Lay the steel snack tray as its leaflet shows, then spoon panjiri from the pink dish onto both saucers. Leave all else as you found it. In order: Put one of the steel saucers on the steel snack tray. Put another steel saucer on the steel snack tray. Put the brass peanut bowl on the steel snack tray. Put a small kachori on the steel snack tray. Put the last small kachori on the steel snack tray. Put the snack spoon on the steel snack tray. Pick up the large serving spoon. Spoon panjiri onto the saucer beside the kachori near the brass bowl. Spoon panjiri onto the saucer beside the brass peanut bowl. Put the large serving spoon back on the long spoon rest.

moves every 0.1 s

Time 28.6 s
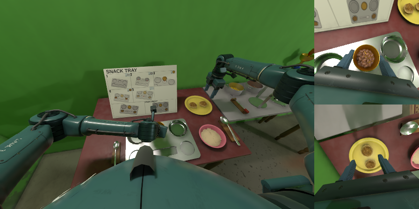C546 R583612380500600500515500401066e596541307 L502623324519582554595499467071e417570295

hold
hold
L500506500
L500512500
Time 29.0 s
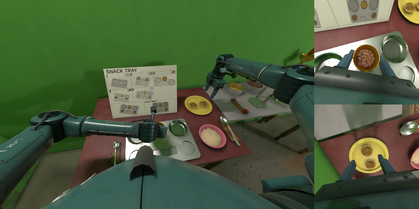C546 R583612380500600500515500401066e596541307 L502625325519582554595499467071e417571294

L500515500500501500500
L501513500
L500509500
L500504500500500500516
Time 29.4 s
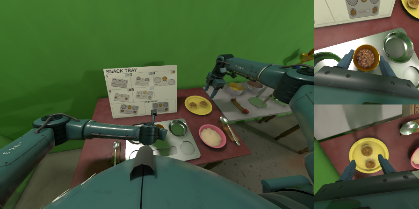C546 R583612380500600500515500401066e596541307 L502630325520582554594499467071e417573293

hold
hold
hold
hold
hold
